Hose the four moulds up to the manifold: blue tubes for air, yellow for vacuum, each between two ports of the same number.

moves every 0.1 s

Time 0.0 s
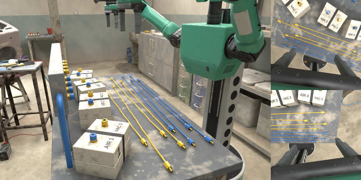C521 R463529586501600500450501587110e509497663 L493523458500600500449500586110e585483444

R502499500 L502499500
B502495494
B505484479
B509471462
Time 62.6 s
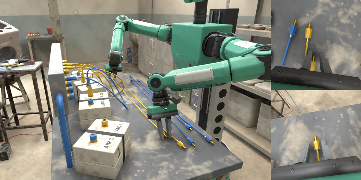C521 R455617606481582554594499534030e476527656 L527620418512594468407500463022e607544412

R501507501 L505502503
R501505501 L508502504
L508501503
L506502503500500500495
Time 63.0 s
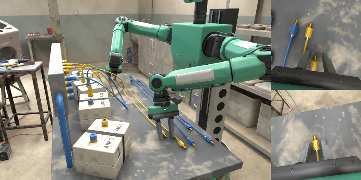C521 R455620606481582554594499534030e476528655 L528620419512594468407499464038e608544412

L501502505
L496502506500500500497
L494502510
L493502511501500500497
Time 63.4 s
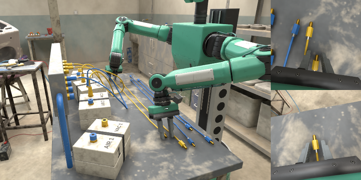C521 R456620605481582554594499535030e476529655 L528620420513593467407500463030e607544412

L493502512e488497501
L493501513
L494501514
L495500513
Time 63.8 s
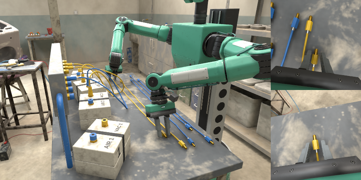C521 R456620605481582554594499535030e476529655 L526620424513593467407500463027e603543412

hold
R500500501500500500470 L498500506501501501473
hold
hold
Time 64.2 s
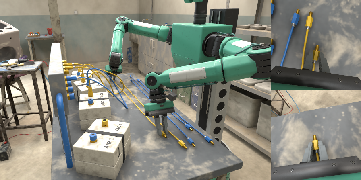C521 R455620606481582554594499535015e476529655 L525620426513594467407500464016e602543412

hold
hold
L500500501
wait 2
R501494500 L499492503
R502486498 L498483505
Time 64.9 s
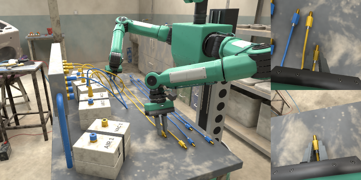C521 R455619606481582554594499535015e476528656 L525619426512594467407500464015e602543412

R503477496 L497473509
R502472495498501501500 L494467513501502501500
R500468493494502500500 L487463520502506503500
R498466492490503500500 L480462527502510504500e486484503
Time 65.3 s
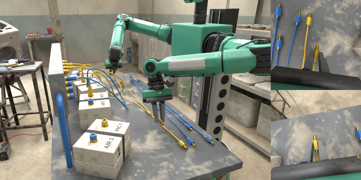C521 R456607603481584551594501533015e478523658 L521606431508595469405498468015e601540413

R497469492487505500500 L476462532502512505500
R495474493486505500500 L474464534502513506500
R494476492486505500500e509493519 L474465534503513506500
R495475492486505500500 L474465534503513506500
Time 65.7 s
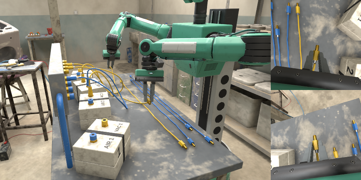C521 R454595599484593534596507526015e482519667 L510590446495596472401491487015e594533415

R496474492486505500500 L475465534503513507500
R495475493486505499500 L474466534503513507500
R495475492486505500500 L472468535503513506500e475485510
R495475492486505500500 L470471536503513506500e474485511
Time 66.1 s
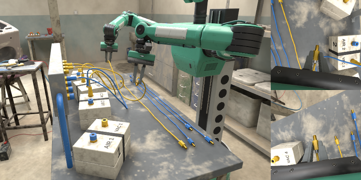C521 R451584595486598515598512516015e486518675 L498576461481596478402482506015e584526418

R494475492486505500500 L469474538503514507500e473488512
R493476492485504500500 L468478539503514507500e472491513
R491478492486504500500 L466482539503514507500e470492515
R489481492486505500500 L464486539503514507500
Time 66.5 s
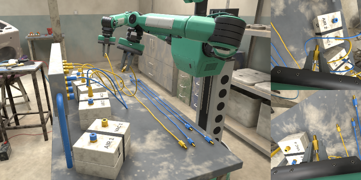C521 R448574591486599494599514506015e489519681 L483566478468594488408472526015e572521424

R487483492486505500500 L463490539504513507500
R486485492486505500500 L463492540504513506500
R484488492485505500500 L463493540503513507500
R482491492485505500500 L463494539503513507500
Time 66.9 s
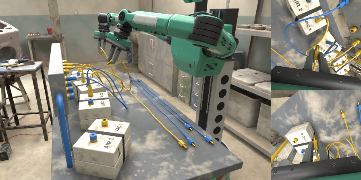C521 R441568588485595474599514495015e491522685 L467562496458591500418462542015e558521433

R479493493486505500500 L463494539503513507500e469503522
R477494492486505500500 L464495539503513507500e470502524
R476497492486505500500 L464495539503513507500e470506525
R476498492486505500500 L464494539503513507500
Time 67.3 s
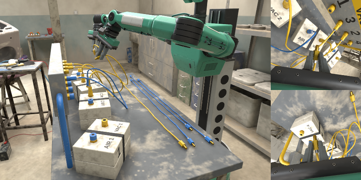C521 R430566585483588456598512485015e491527686 L450560514451586513432453555015e544523443

R475498492485505500500e497509499 L464494539503513507500
R475498493485505500500 L464494539503513507500
R475497493486505501500 L464494539503513506500
R475499492486505500500 L464494538503513506500
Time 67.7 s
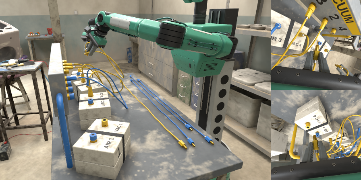C521 R418566582478576439597508475015e490531686 L433558532448581527449445566015e532527456

R475504490486505500500 L464499536503513507500
R477510488486505500500 L464505532503512507500
R483517486489504500500 L469516520503510506500
R490522485492503501500 L475524507502508505500
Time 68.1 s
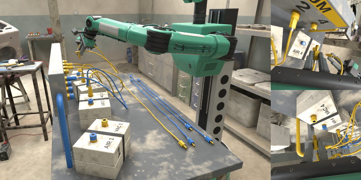C521 R408571577474563427595502468015e487539684 L418561546447575541467438571015e522535471

R496521486495502501500 L483525498501505503500
R499516490497501500500 L490521496501503502500
R500510494498501500500 L494514496
R500507496 L497509498500501501500
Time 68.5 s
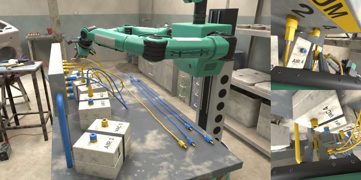C521 R406579573472558424594500465015e485544682 L411570546447572545473436572015e520543474

R501503497 L499504499
hold
R502499499500500500500 L502499499
hold
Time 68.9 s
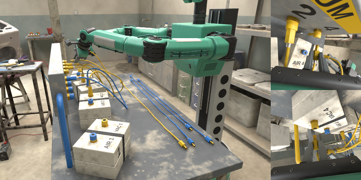C521 R405580572472558424594500465015e485545682 L410572546447572545474436572015e520544474

hold
hold
R502498499 L502499498
R502498498 L503499497
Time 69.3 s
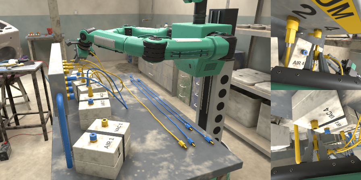C521 R405580572472558424594500465015e485545682 L411572545447572545474436572015e520544474

hold
hold
hold
hold
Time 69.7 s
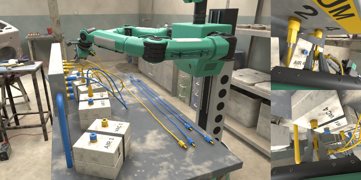C521 R406580572472558424594500465015e485545681 L411572545447572545474436572015e520544473

hold
hold
hold
R503501501 L499499498
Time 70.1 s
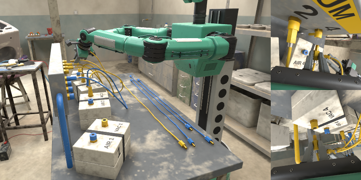C521 R406580572472558424594500465015e485545681 L411572545447572545474436572015e520544473

R505504502 L497499497
R505505503 L497500497
R505505503 L497500498
R504503502 L497500497
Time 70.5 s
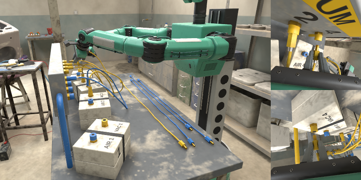C521 R407582573472558424594500465015e486546683 L409572544447572545474436572015e520544475

R503502501 L498499498
R503503501 L498499498
R502504500 L497499497
R501505499 L496498497
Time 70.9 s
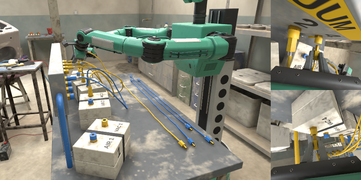C521 R408584574472558424594500465015e486546684 L407572543447572545474436572015e519545476

R501507499 L494498497
R501510500500500499500e498503496 L493499496
R501513500501500499500 L491500494500499501500
R500520499504500498500 L488501492499498502500
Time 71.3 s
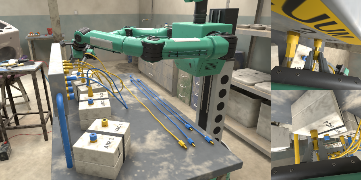C521 R407587574471557423594500465015e486547683 L404572542448572545474436572015e518544480

R499525499505500496500 L486502490499497503500
R498531499506499495500 L484503488499496503500
R498534499506499495500 L481504486499495504500
R498535499507500495500 L481505486
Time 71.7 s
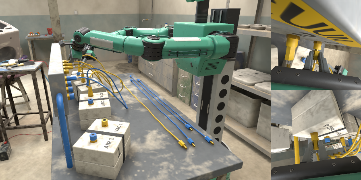C521 R407588574472558423594500465015e485549681 L403572542447572544474436572015e517545483

R498533500507500495500 L483504487
R500523500505500497500 L491502492500498501500
R501512501503500499500 L496500496500500499500
R502504500502500499500 L501499499500500499500
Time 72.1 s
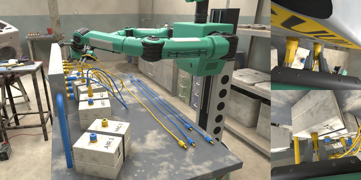C521 R407589574472557423594500465015e485549683 L402572542447572545474436572015e517545483

R502499500501500500500 L504498501500500499500
R502498499 L505498501
hold
hold
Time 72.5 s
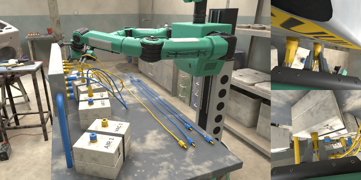C521 R407589574472558423594500465015e486548684 L402572542447572545474436572015e517545481

hold
R502498500
hold
L503498500500500500500
hold
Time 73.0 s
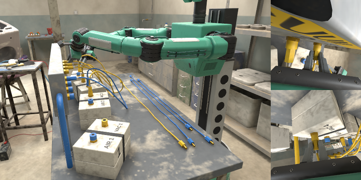C521 R407589574472558423594500465015e486548684 L402572542447572545474436572015e517544481

hold
hold
L503498500
hold
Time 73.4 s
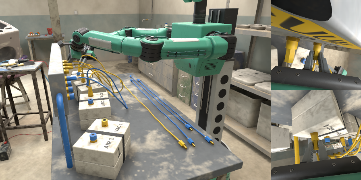C521 R407589574471558423594500465015e486548684 L402572542447572545474436572015e517544481

hold
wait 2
R503498500500500500516 L503498500500500500515
hold
hold
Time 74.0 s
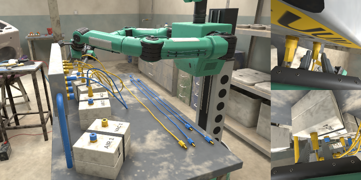C521 R408588574471557423594500465031e486548684 L403572542447572545474436572030e517544481

hold
R502497502 L504496497
R504491509 L511488493500501500500
R508484517502499500500 L521478488499499499500
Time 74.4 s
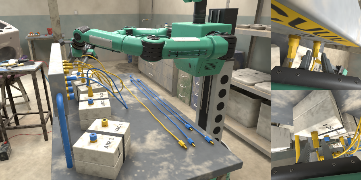C521 R409586577472558424594500465031e487548685 L405569540448572545474436572030e518543478

R512477522505497501500 L530471485498493497500
R514475522509496501500 L534471483496489496500
R512477518512495500500 L535477482495486494500
R511480514514494500500 L535485480494484493500
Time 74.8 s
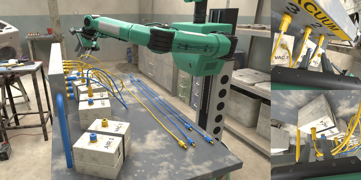C521 R414576586476568431596505472031e491542690 L420558532446579530456443570030e525532465

R510481513514494500500 L535492476494484494500
R511482514514494500500 L536497473494485494500
R512484515514494500500 L537501471494484493500
R512486516514494500500 L537502470494484493500
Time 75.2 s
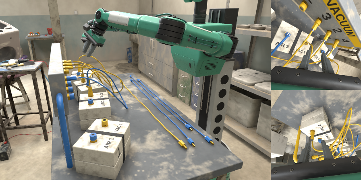C521 R419569592482582445598510483031e491535690 L435557520448585509435454561030e533523456

R512488518514494500500 L536502470494484493500
R513491519514494500500 L536502470494484493500
R513493521514494500500 L537503471494484493500
R513494523514494501500e503487500 L538502471494484494500
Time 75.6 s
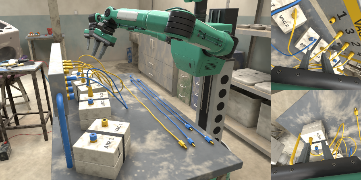C521 R424566602487591462599512494031e492530690 L451559507457590490418466546030e541517449

R514496524514494500500 L538501470494484493500e516487490
R515497524514494500500 L538501470494484493500
R514499525514494500500 L538501471494484493500
R513498525514494500500 L538502471494484493500
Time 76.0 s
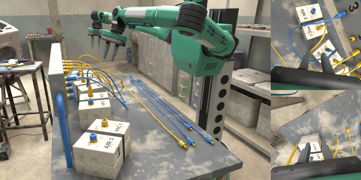C521 R430565613490598481599512506031e495527692 L467559494470591472406477527030e549512444

R513498525514494500500 L538502471494484493500
R514497525514494501500 L539501471494484493500
R514497525514494500500 L539501472494484493500
R514497525514494500500 L539501472494484493500e516488494
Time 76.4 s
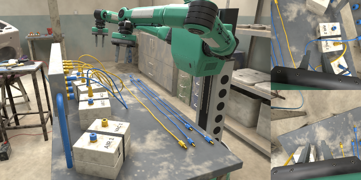C521 R436564624490600501598509518031e498525694 L484560481487590458401488505030e556510439

R513497525514494500500 L539501472493484493500e520474500
R514496525514494500500 L539500473493484493500e521472502
R514496525514494500500 L539500473494483494500e520474503
R512497523513495500500 L536500474495484494500e518483500
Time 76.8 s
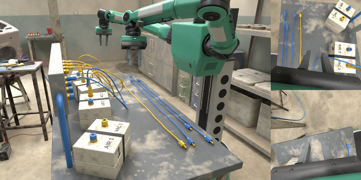C521 R441563635489597520596504528031e501524697 L500561469507586449402496481030e566498438

R510497520511495501500 L531500478496487495500e513494496
R508498515509496500500 L524500483496491495500
R506497510507498500500 L517499488497493497500
R504498507504499500500 L511500493498495498500
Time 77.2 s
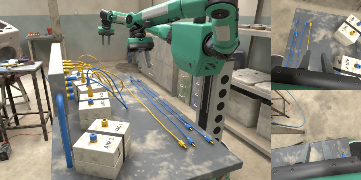C521 R444563641488594531594501533031e502524699 L509561462519582446405500468030e571497436

L506500497
hold
hold
hold
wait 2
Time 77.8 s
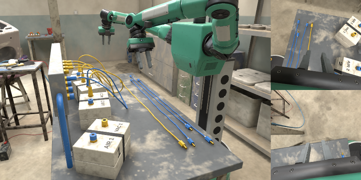C521 R444563642488594532594500533031e503524700 L510561462520582446406501467030e571497436

B499506500
B497517500
B496530500
B494542500
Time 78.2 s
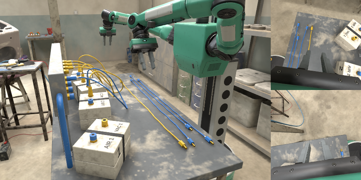C521 R448563634488594531594500533031e506524693 L514561454520582446406501467030e575497430

B492551500
B491557500
R502499501 B491560501
B491561501
